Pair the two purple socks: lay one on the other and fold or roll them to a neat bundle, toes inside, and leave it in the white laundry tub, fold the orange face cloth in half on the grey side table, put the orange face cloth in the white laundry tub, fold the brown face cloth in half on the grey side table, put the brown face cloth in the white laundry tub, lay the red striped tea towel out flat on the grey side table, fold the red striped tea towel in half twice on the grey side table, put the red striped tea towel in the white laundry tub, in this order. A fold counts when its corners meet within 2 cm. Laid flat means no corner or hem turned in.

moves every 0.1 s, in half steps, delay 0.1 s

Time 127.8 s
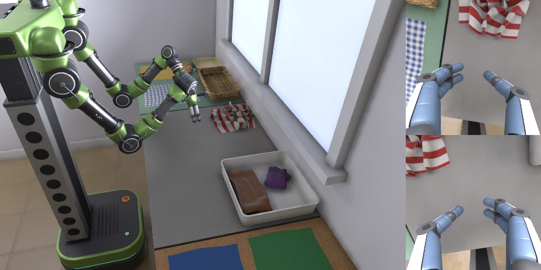C537 R488698557520598502509500400036t500473645i512526646m488526647e415695511 L477698611527596510533500405036t500527645i512474647m488474646e389698608

hold
hold
hold
R499506498e503506500 L499506498e503506500
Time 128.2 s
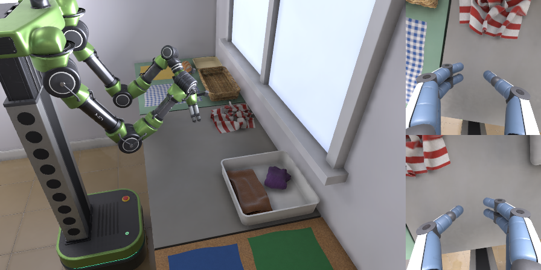C537 R488698557520598502509500400036t500473645i512526646m488526647e415695511 L477698611527596510533500405036t500527645i512474647m488474646e389698608

R497522500e503522500 L497522500e503522500
R497542500e500540500 L497540500e500540500
R497556500e499552498 L497556500e497552500
R499560498e499554498 L500560500e497554500
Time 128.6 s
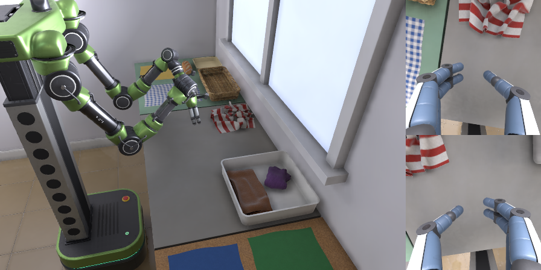C537 R488703557520598502509500400036t500473645i512526646m488526647e415698511 L477702611527596510533500405036t500527645i512474647m488474646e389701608

R499556498e500554500 L499556498e500554500
R499542498e507548502 L499542498e507548502
hold
hold
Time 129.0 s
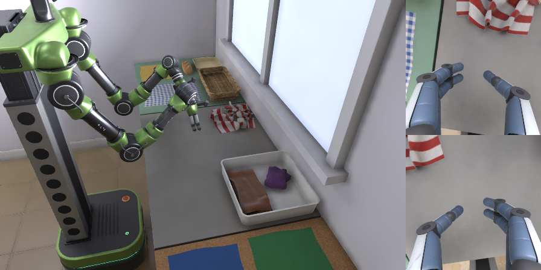C537 R488712557520598502509500400036t500473645i512526646m488526647e414707510 L477712611527596510533500405036t500527645i512474647m488474646e388710608

hold
R497500500
L497500500
hold
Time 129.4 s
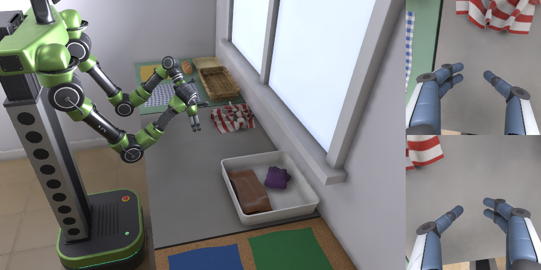C537 R488712557520598502509500400036t500473645i512526646m488526647e415709511 L477712611528596510533500405036t500527645i512474647m488474646e389712608

Rm500499500 Li500501500m500501500
R519504513500504503500t500502500i500499500m500498500 L521504516500496503500t500498500i500502500
R550510537499512506500t500506499i500495499m500495499 L554512541498490507500t500494499i500505499m500504499
R581518558500520510500t500502500i500498500m500498500 L589518565495486509500t500498500i500502500m500502500
R598522570500524513500t500506498i500495499m500495499 L604522578493482511500t500494498i500505499m500505499
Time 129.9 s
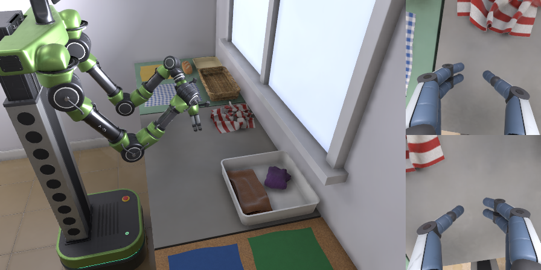C537 R490712558520598502508500400034t500474645i512525646m488525647e417707512 L478712612527596510533500406034t500526645i512475647m488475646e391710609

R598526570500524513500t500498501i500501501m500501501 L605526579493484511500t500501501i500499501m500500501
R594528568502522512500 L599530574496486511500t500502501
R586534562502520512500t500497501 L591536568496490511500
R581542558504518512500i500501500 L584542563493492511500i500499500m500499500
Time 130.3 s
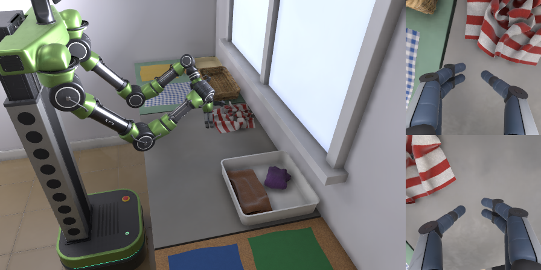C537 R507717571511599499494500400030t500476645i512523647m488523647e429697519 L497718626518598508543499410029t500523645i512478647m488477647e405701616

R573546552504514512500m500501500 L574544556492496509500
R563544546506512511500 L563544549492498509500
R550536537503510507500 L549536538495500507500
R536526525504506505500 L536526525497500505500
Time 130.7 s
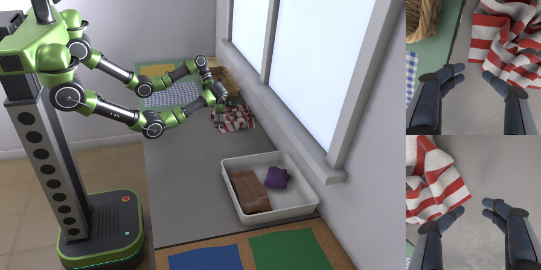C537 R520725580503600500485500401032t500475645i512524647m488524647e439685525 L510725636511599504546499411031t500525646i512477647m488477647e416689622

R520516515503504503500 L520514515
R508506507503502500500
hold
hold
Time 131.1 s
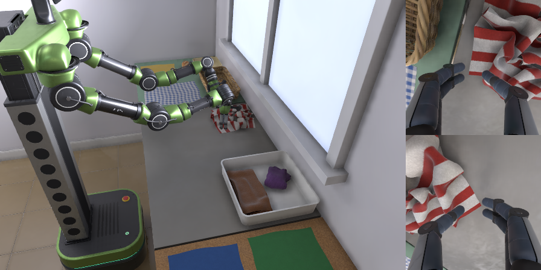C537 R525729584500600501481501402032t500475645i512524647m488524647e444678527 L515729640508600502546499411031t500525646i512477647m488477647e421682625

R497498497
hold
hold
hold
L497496497
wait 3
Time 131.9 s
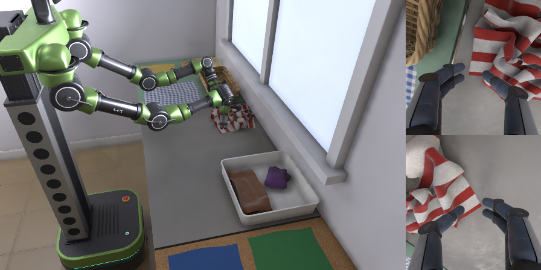C537 R525729584500600502481502402032t500475645i512524647m488524647e444678527 L515729640508600503546498411031t500525646i512477647m488477647e421682625

R497524497 L499524498496500508500
R497548497 L502548499491500515500
R497554497 L499554498491500515500
R497542497 L499542498
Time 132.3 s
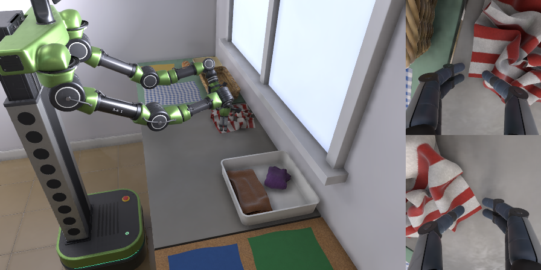C537 R525734584500600501481501402032t500475645i512524647m488524647e444678527 L515734640503600500546498411031t500525646i512477647m488477647e423679626

hold
R496508498t500504500i500496500m500495500 Lt500495500i500505500m500504500
R497504503t500505500i500495500m500495500 L498504494m500505500
R498504507t500505500i500495500m500495500 L501504492t500495500i500505500m500505500
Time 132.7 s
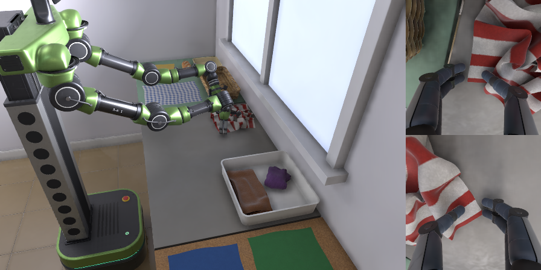C537 R525737584500600501481501402028t500477645i512522647m488522647e444678527 L515737640501600498546498411027t500522646i512479647m488478647e425675627

R500504510t500505500i500495500m500495500 L503504487t500495500i500505500m500505500
R499504511t500505500i500495500m500495500 L503502487t500495500i500505500m500505500
R499502511t500504500i500495500m500495500 L503502487t500495500i500505500m500505500
R499502511t500504500i500495500m500495500 L503502487t500495500i500505500m500505500
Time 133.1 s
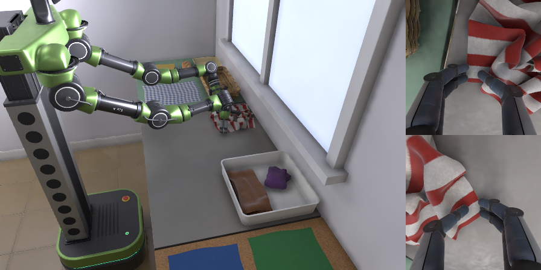C537 R526737585500600501481501402015t500484645i512516647m488517647e445676528 L516737638501600498546498411014t500515645i512484647m488484647e426675627

R499502511t500504500i500495500m500495500 L503502487t500496500i500505500m500505500
R499502511t500504501i500495500m500495500 L501502486t500496500i500505500m500505500
Rt500503501i500495500m500495500 L501502489t500496500i500505500m500505500
R498502504t500504501i500495500m500495500 Lt500496501i500505500m500505500
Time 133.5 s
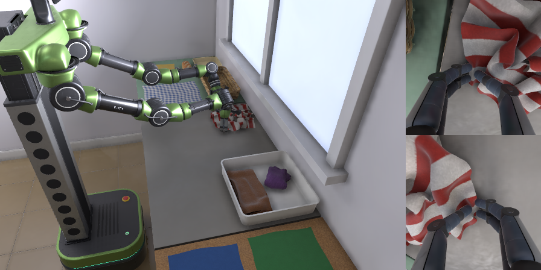C537 R526737588500600501481502402004t500490645i512511647m488511647e445674529 L517737637501600498546498411002t500509645i512490646m488490646e426674626

Rt500504500i500495500m500495500 Lt500497501i500505500m500505500
R497500500t500504500i500495500m500495500 L497500497t500496500i500505500m500505500
R498488501499500496500t500505500i500494499m500495500 L499488496503500495500t500495500i500506500m500506500
R498474504498500488500t500501500i500493499m500494500 L501474492505500491500t500499500i500507499m500507499
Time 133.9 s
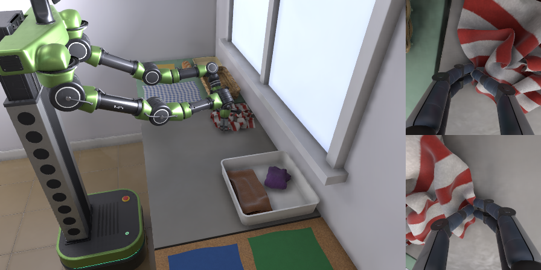C537 R526737588501600502481502402000t500493646i512509648m488506647e446673530 L517737636501600498546498411000t500506646i512493648m488493648e427674626

R499466506499500486500t500503499i500496498m500498499 L502466490507500487500t500496498i500505498m500505498
R497464505497500487500t500507497i500493497m500495498 L501462492507500489500t500490496i500508496m500508496
R497472503498500491500t500512495i500490496m500493497 L499472493504500492500t500486494i500511495m500511495
Rt500513494i500488495m500491496 Lt500485494
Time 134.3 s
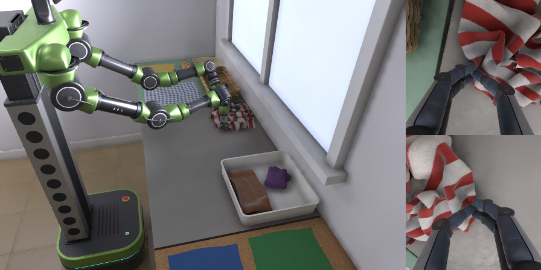C537 R527732589508600500481502402000t500494646i512507648m488503647e443678530 L518732635507600502546498411000t500507646i512495648m488494648e423680624

Li500511495
Rt500513494
L497498500t500487493
hold
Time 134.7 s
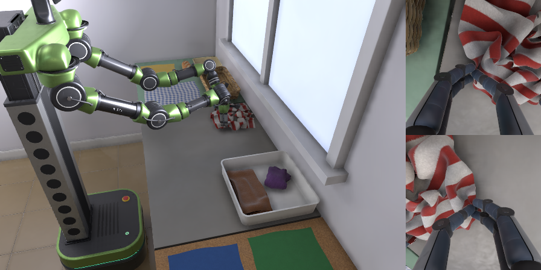C537 R527731589509600500481502402000t500494646i512507648m488501646e442678530 L518731635508600502546498411000t500506646i512495648m488494648e423681623

hold
hold
Lm500512495
hold
L496498498
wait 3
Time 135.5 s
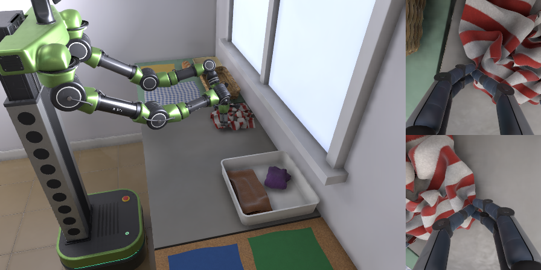C537 R527731589509600500481502402000t500494646i512507648m488501646e442678530 L518731635509600502546498411000t500506646i512495648m488494648e422681623

hold
hold
hold
hold
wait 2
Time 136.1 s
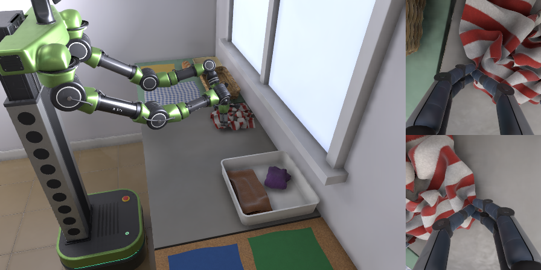C537 R527731589509600500481502402000t500494646i512507648m488501646e442678530 L518731635508600502546498411000t500506646i512495648m488494648e422681623

hold
hold
hold
hold
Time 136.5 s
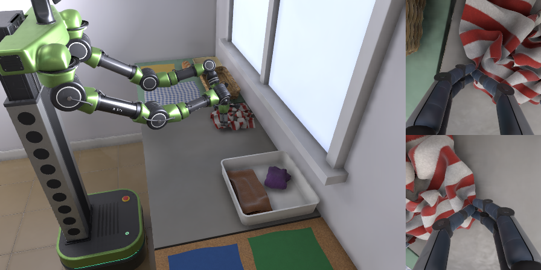C537 R527731589509600500481502402000t500494646i512507648m488501646e442678530 L518731635508600502546498411000t500506646i512495648m488494648e422681623

hold
hold
hold
hold
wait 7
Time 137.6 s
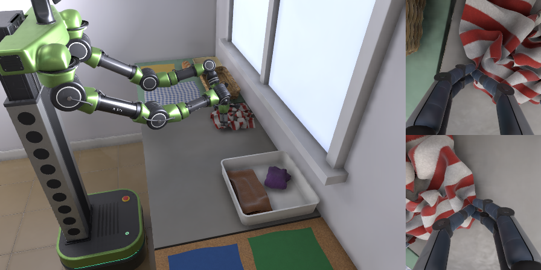C537 R527731589509600500481502402000t500495646i512507648m488501646e442678530 L518731635508600502546498411000t500506646i512495648m488494648e422681623

hold
hold
hold
hold
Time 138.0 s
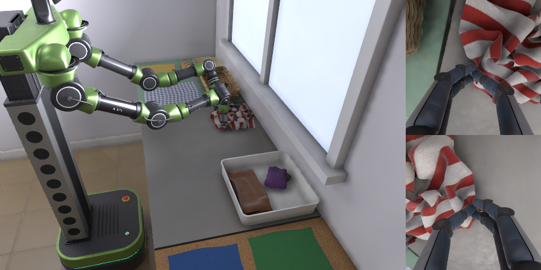C537 R527731589509600500481502402000t500495646i512507648m488501646e442678530 L518731635508600502546498411000t500506646i512495648m488494648e422681623

hold
hold
hold
hold
hold
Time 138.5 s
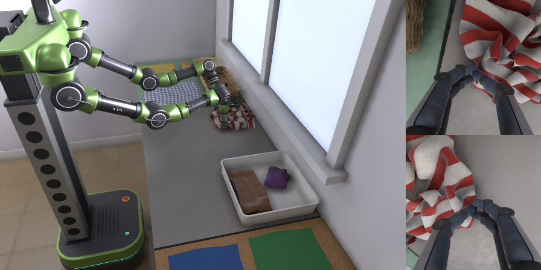C537 R527731589509600500481502402000t500495646i512507648m488501646e442678530 L518731635508600502546498411000t500506646i512495648m488494648e422681623

hold
hold
hold
hold
R505468475500498500500 L500466497
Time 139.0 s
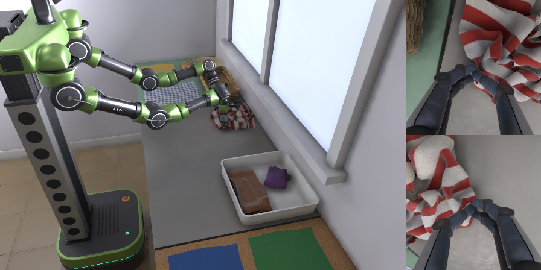C537 R527731589509600500481502402000t500495646i512507648m488501646e442678530 L518731635508600502546498411000t500506646i512495648m488494648e422681623

R513436453 L502436496503498500500
R518410434500496500500 L506410495
R519404428498496501500 L505404493503496500500
R520404427 L505402493501496502500
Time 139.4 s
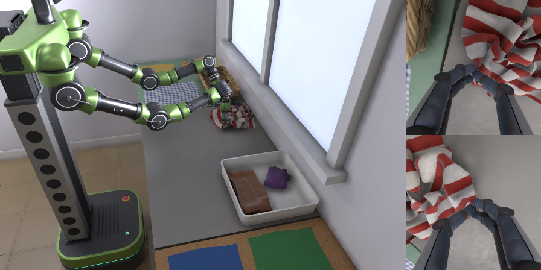C537 R529723584509600500482502402000t500495646i512507648m488501646e443678528 L519724635508600503546499411000t500506646i512495648m488494648e423680623

R522402428497498500500 L505402493501496502500
R522400428497498500500 L506398495
R523396427 L506394495501498502500
R524388424498498501500 L506388495
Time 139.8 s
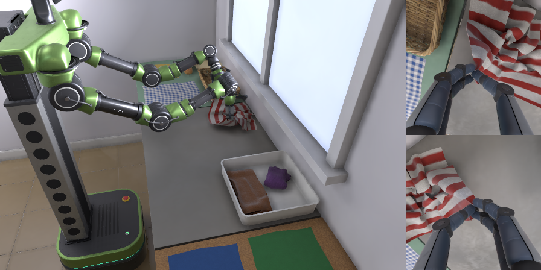C537 R532707572509600499484501401000t500495646i512507648m488501646e447676523 L520708634508600504548500412000t500506646i512495648m488494648e427675623

R527382422 L507382492
R527374419 L508374494
R528372418 L508370494
R530370416 L509368495
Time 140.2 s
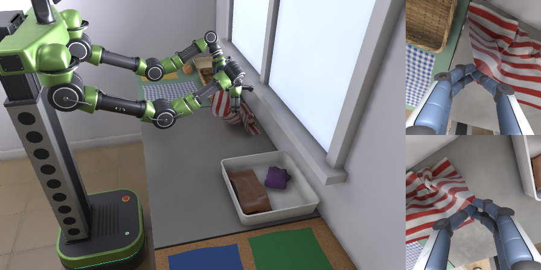C537 R536691561509600499485500401000t500495646i512507648m488501646e454668518 L521691633507600504549500413000t500506646i512495648m488494648e432666624

R530370419 L509370495
R528378426 L509380495502498499500
R525394433 L507396497502498496500
R522426448 L509426498504500492500
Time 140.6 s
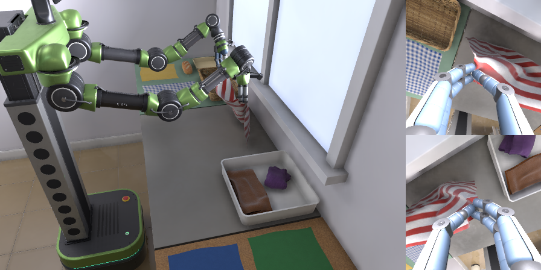C537 R543667546509600499485500401000t500495646i512507648m488501646e461654512 L524667633507600504549500413000t500506646i512495648m488494648e437651625

R518460468 L507460499505500491500
R508502481 L502502499505500491500
R495536491 L493538498505500491500
R479568494 L478570495
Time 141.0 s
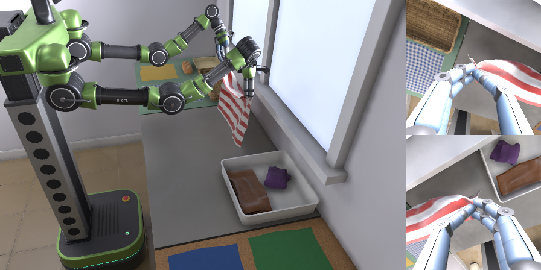C537 R546658539508600499485500401000t500495646i512508648m488501646e464645509 L525658632512599507549500413000t500506646i512495648m488494648e438647624

R467588494 L465588492
R450598489502500499500 L450596489500500497500
R436596485504498499500 L436596485497500497500
R420590480507498499500 L419590483493502495500
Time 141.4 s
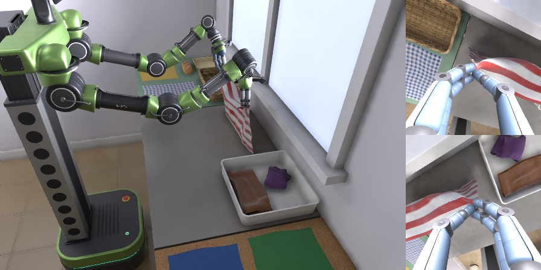C537 R542671538509600499485500401000t500495646i512508648m488501646e460659508 L521672632515599508549500413000t500506646i512495648m488494648e433663623

R408584479510498500500 L407584480491502495500
R399580477513500500500 L398580479488502494500
R395578475513500500500 L394578478488502494500
R395578475513498500500 L394576478489502496500
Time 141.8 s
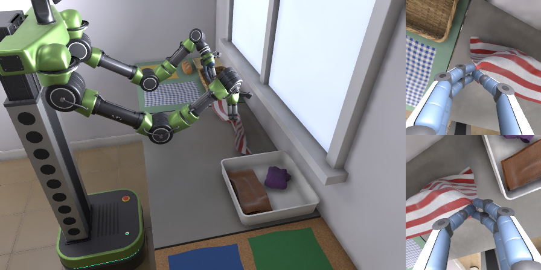C537 R528686535510599504486505401000t500495646i512508648m488501646e449680504 L507686629518598504548494413000t500506646i512495648m488494648e421683622

R396578476510498500500 L396576479490502498500
R399578477 L400578478
R403578478 L403578478
R408578479 L407580478
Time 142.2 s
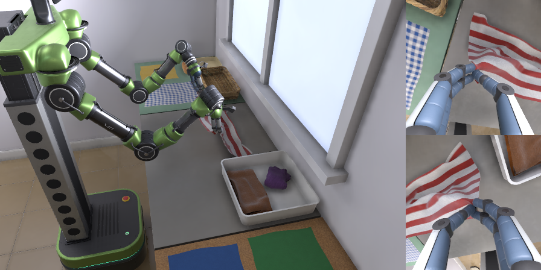C537 R511699531511599510487512402000t500495646i512508648m488501646e434698499 L490699625521598498547488413000t500506646i512495648m488494648e405700619

R411578479497500503500 L410578481503500503500
R412578481 L412578481504500505500
R415576481494500502500 L415576481505500506500
R419570483493502503500 L420570480503500507500
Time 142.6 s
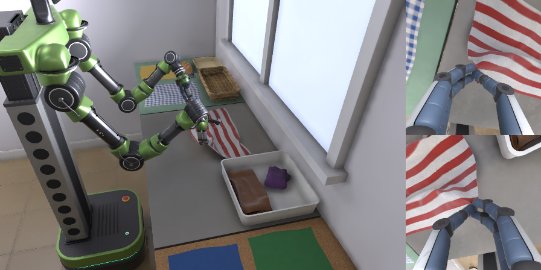C537 R498711528510599510487511402000t500495646i512508648m488501646e418709497 L477711622521598498547489413000t500506646i512495648m488494648e389711614

R423562485493502503500 L425562481503500510500
R429554485491500505500 L432552483503498513500
R436546488490500503500 L437546486504498515500
R443540487490500503500 L443540487504498515500
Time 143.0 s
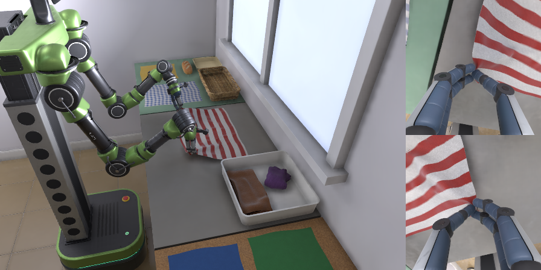C537 R483724525509599506486507401000t500495646i512508648m488501646e403716496 L462724618515599501548493412000t500506646i512495648m488494648e376716609

R450534489491500502500 L449534488503500513500
R460526492494500502500 L461526490502500512500
R469518494494500502500 L471518493
L483510495501500504500
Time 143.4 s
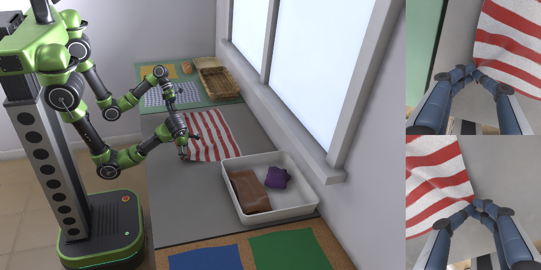C537 R474730523508600500486501401000t500495646i512508648m488501646e394718495 L453730616508600503549499413000t500506646i512495648m488494648e370718607

hold
R497500500
hold
hold
hold
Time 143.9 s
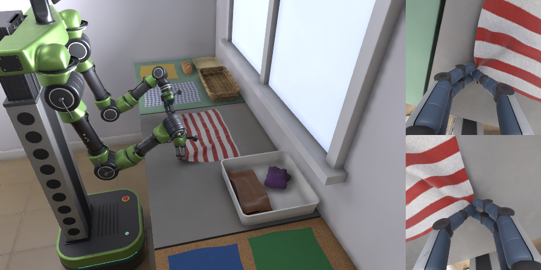C537 R472732522507600499486500401000t500495646i512508648m488501646e392719495 L451732616506600503549500413000t500506646i512495648m488494648e368719606

hold
R498500501 L501500502
hold
hold
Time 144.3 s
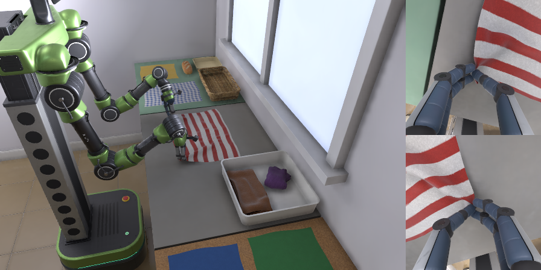C537 R472732523507600499486500401000t500495646i512508648m488501646e392719495 L451732616506600503549500413000t500506646i512495648m488494648e368719606

hold
hold
hold
hold
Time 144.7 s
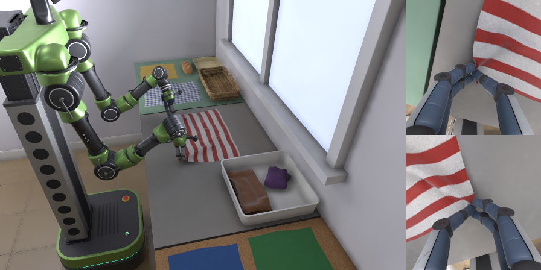C537 R472732523507600499486500401000t500495646i512508648m488501646e392719495 L452732616506600503549500413000t500506646i512495648m488494648e369719606

hold
hold
hold
hold
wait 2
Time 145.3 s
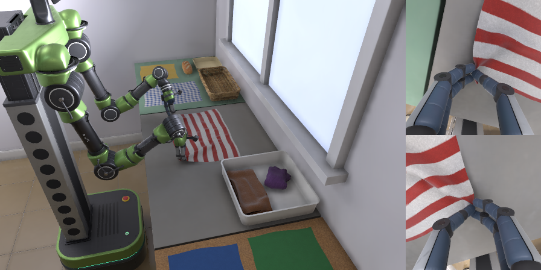C537 R472732523507600499486500401000t500495646i512508648m488501646e392719495 L452732616506600503549500413000t500506646i512495648m488494648e369719606

hold
hold
hold
R501502494t500510495i500489495m500495497 L497502505t500488494i500510495m500510495
R501504489t500501497i500498497m500504499 L496504511t500498497i500501497m500501497
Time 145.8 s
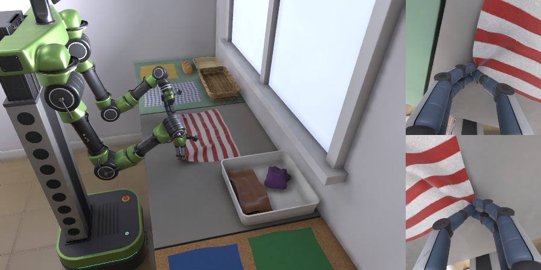C537 R472732523507600499486500401000t500495646i512508648m488501646e392719495 L452732616506600503549500413000t500506646i512495648m488494648e369719606

R501504489t500488499i500509498m500516500 L494502512t500511499i500489499m500489499
R500500490t500486500i500515499m500520501 Lt500517499i500483499m500483499
R501496494t500483501i500515500m500517501 L497494505t500517500i500483500m500484500
R499490496t500496501i500503501m500503501 L497492503t500503500i500497500m500497500
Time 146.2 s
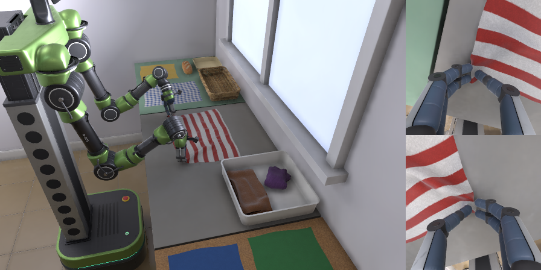C537 R473732521507600499486500401011t500486645i512514646m488514646e392719495 L451732618506600503549500413011t500515645i512487646m488486646e368719607

R498480504t500496500i500502500m500502500 L499480496500498500500t500502500i500498500m500498500
R494474515t500501500m500499500 L502474483502496499500t500498500i500502500m500502500
R490480539500502497500i500499500 L507480461500490497500t500498500i500502500m500502500
R485496558500504497500 L512498442502486496500t500499500i500501500m500501500
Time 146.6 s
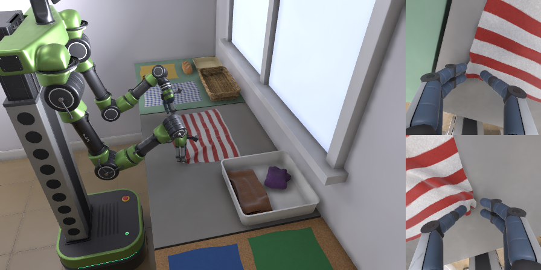C537 R473730522507600499486500401024t500479645i512521646m488520647e393719495 L451730617506600503550500413024t500521645i512480646m488480646e369718607

R484518557500504497500 L510520443500486497500t500498500i500502500m500502500
R487534541 L506534457502490499500t500501500i500499500m500499500
R494540518 L502538480m500499500
R498536501 L499534498m500499500
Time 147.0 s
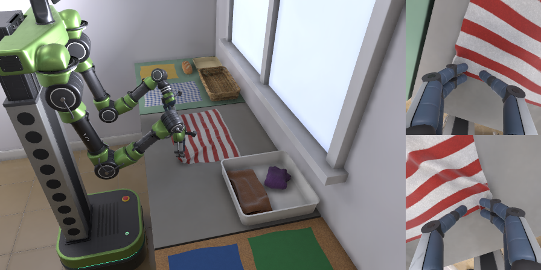C537 R471731530508600498484500401022t500480645i512519647m488520647e391719496 L453731609507600505556500417020t500519645i512482646m488482646e367719604

R504522479 L494522521
R507510461 L490512539
R510502446 L486502553
R512498439 L485498561
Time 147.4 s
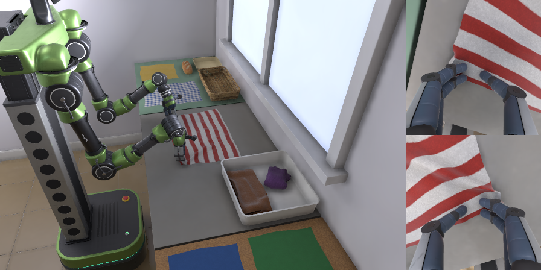C537 R471736528508600499484500401022t500480645i512519647m488520647e389719495 L453736611507600505557500418023t500520645i512481646m488481646e364719604

R512492439 L485490561
R513482443t500495500i500504500m500504500 L487482557t500505500i500495500m500495500
R520462458t500494500i500506500m500505500 L501462548
R535442474i500505500 L520444538
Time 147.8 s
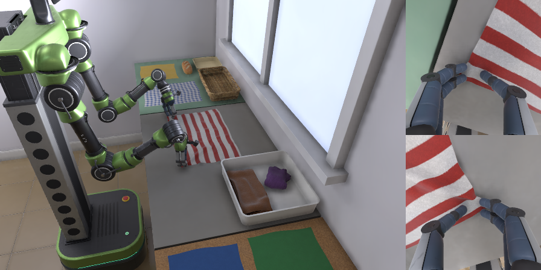C537 R474735518508600499484500401024t500479645i512520647m488520647e390719494 L451735621507600505557500418025t500521645i512480646m488480646e365719606

R567432497 L559432532500498500500m500498500
R598432516499502498500 L595432526
R622432530 L624432526
R629434535500502500500 L631436522500498500500
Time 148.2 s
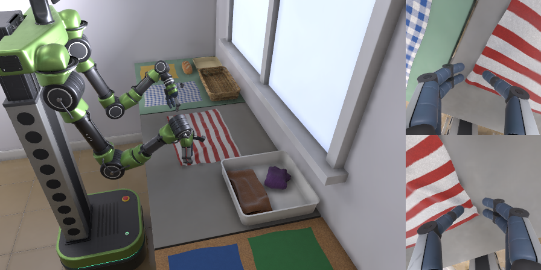C537 R483726516508600499484500401033t500474645i512524647m488524647e403716494 L458726627507600505557500418032t500525645i512476646m488476647e377716611

R613442532500502500500 L616442519
R587454525 L588454513
R550470514 L552470507
R521484506 L523484502
